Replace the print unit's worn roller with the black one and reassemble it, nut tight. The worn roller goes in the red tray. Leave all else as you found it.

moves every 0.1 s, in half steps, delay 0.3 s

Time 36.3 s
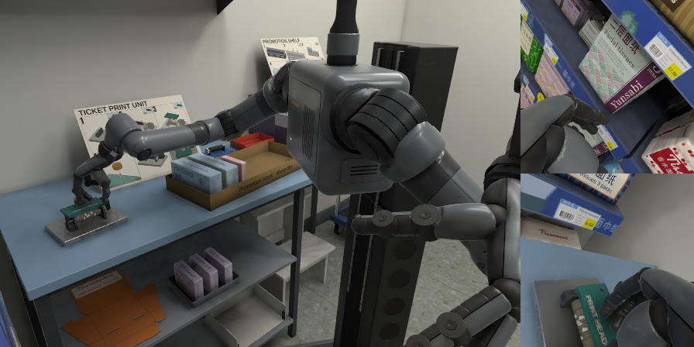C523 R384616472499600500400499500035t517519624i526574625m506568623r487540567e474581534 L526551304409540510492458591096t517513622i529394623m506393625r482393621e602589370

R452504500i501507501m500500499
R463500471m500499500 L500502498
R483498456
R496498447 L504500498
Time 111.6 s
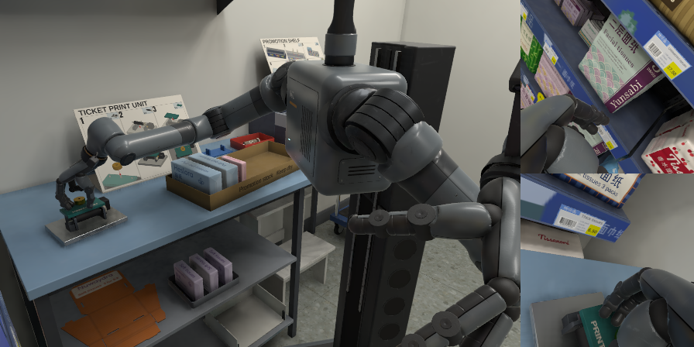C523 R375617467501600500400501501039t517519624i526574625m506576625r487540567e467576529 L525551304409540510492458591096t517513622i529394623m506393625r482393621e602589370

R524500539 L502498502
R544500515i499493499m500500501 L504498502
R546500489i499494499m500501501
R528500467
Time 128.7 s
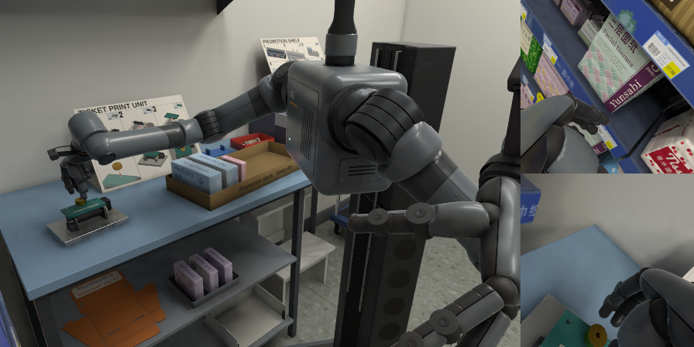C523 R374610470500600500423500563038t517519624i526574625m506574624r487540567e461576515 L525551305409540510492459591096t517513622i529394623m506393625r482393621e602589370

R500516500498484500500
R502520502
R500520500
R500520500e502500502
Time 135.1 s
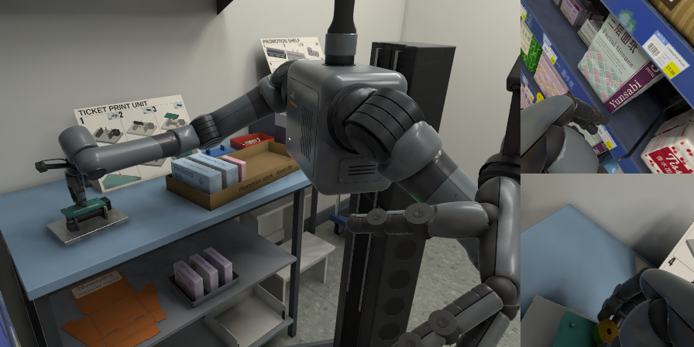C523 R373618472500600500444500583023t512529623i525568625m506569625r486543557e460578505 L525551304409540510492459591096t517513622i529394623m506393625r482393621e602589370

Rt504486500i501511500r500499505 L502500500
Rt505486500i501509500m500505500r500499505
Rt505490500i500502500m500501500r500499505
Rt502498500i500497500r500499505
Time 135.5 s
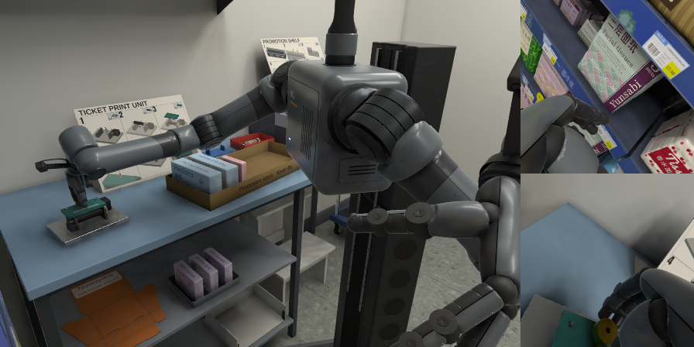C523 R373618472500600500445500583029t512526623i526572625m506572625r486542557e460578505 L525551304409540511492459591096t517513622i529394623m506393625r482393621e602589370

Rt500503500r500499504
Rt499505500
Ri500499500
hold
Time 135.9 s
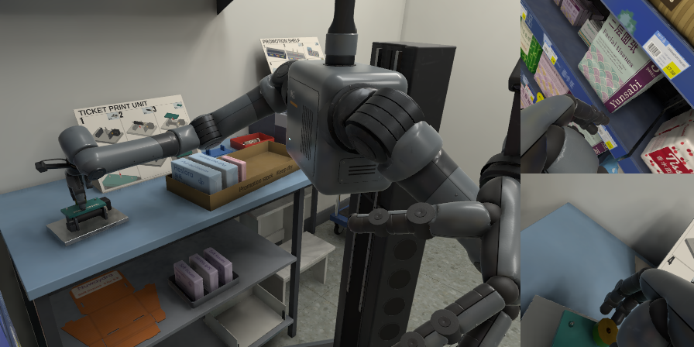C523 R373618472500600500445500583049t518512623i526579625m506577625r487541564e460578505 L525551304409540510492459591096t517513622i529394623m506393625r482393621e602589370

hold
R502488500502494502500
R502468500505480507500
R514454502507468511500e511498560
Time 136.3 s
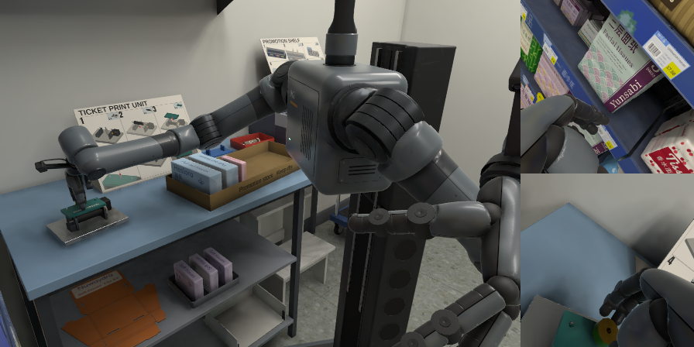C523 R373618472500600500445500583043t517517623i526576625m506577625r487540566e460578505 L525551304409540510492459591096t517513622i529394623m506393625r482393621e602589370

R534452506507458513500 L500498502
R547454510508452513500 L500498502
R553456510508450515500
R555458509508450515500
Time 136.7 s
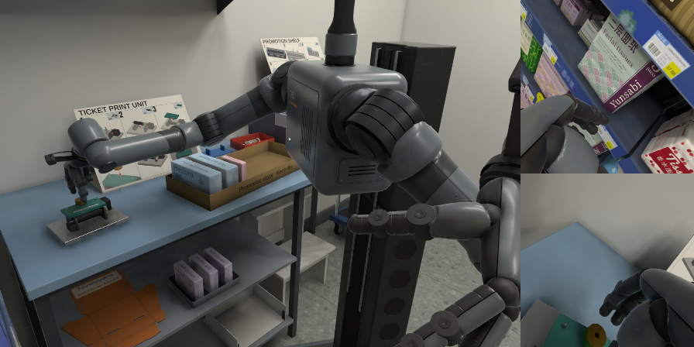C523 R375611472493600503431493572043t517517623i526576625m506577625r487540566e461577512 L525551304409540511492458591096t517513622i529394623m506393625r482393621e602589370

R557460509508452513500
R557460511508452513500e552476585
R555458511508452515500e554466583
R549464508507456513500
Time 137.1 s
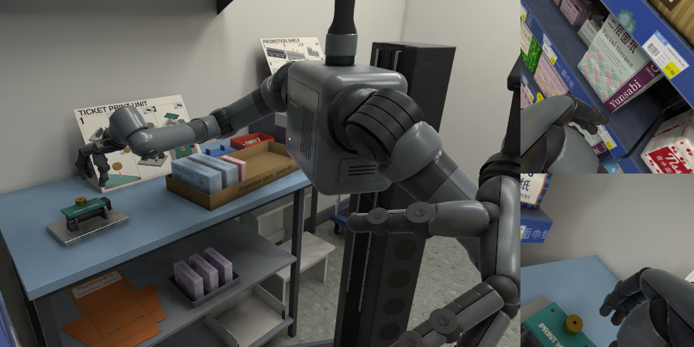C523 R386601474479598505411479541043t517517623i526576625m506577625r487540566e470578532 L525551305409540511492459591096t517513622i529394623m506393625r482393621e602589370

R539472507505466509500
R524482503503478506500
R508494501
hold
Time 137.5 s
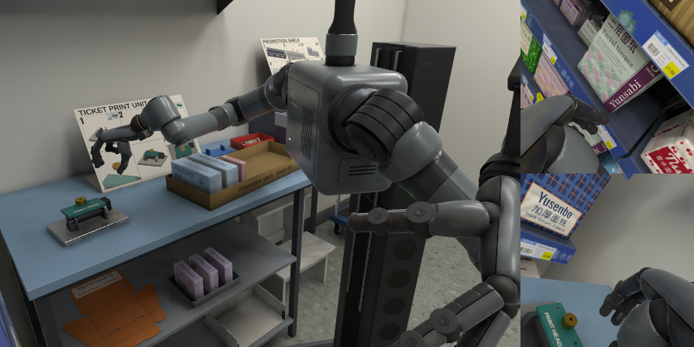C523 R398592476467595502406467508043t517517623i526576625m506577625r487540566e482572549 L525551305409540511492459591096t517513622i529394623m506393625r482393621e602589370

hold
hold
hold
hold
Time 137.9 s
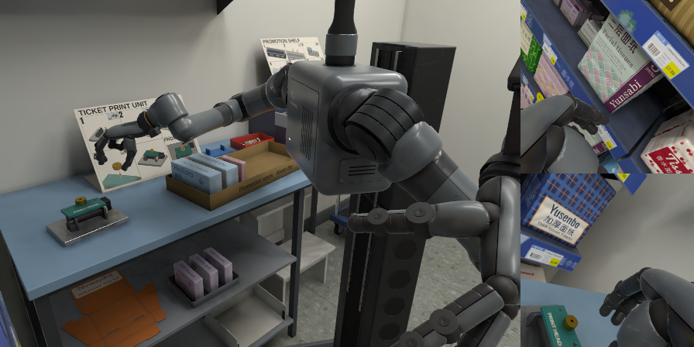C523 R399591477465594501406465501043t517517623i526576625m506577625r487540566e486569554 L525551304409540510492459591096t517513622i529394623m506393625r482393621e602589370

hold
hold
hold
hold
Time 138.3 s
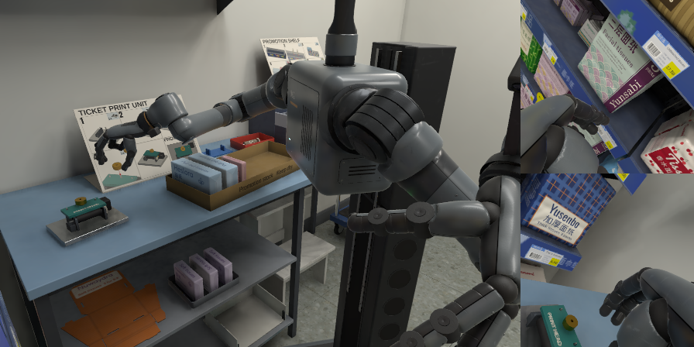C523 R399591477465594500406465502043t517517623i526576625m506577625r487540566e486569554 L525551305409540510492459591096t517513622i529394623m506393625r482393621e602589370

hold
hold
hold
hold
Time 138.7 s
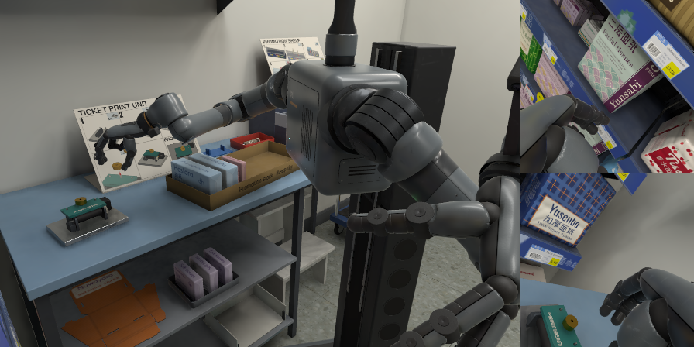C523 R399591477465594500406465502043t517517623i526576625m506577625r487540566e485569554 L525551305409540510492459591096t517513622i529394623m506393625r482393621e602589370

done
